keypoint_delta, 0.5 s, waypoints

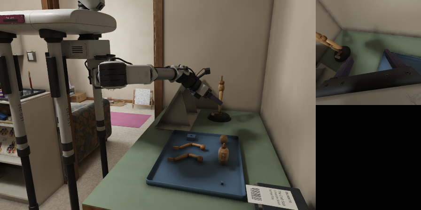R 272 283 1072, 77 59 22, 24 5 -97, 91. Base. Camera 477, 0 28 96, 100 1 0

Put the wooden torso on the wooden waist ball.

R444568361552509432467476390 B500500500
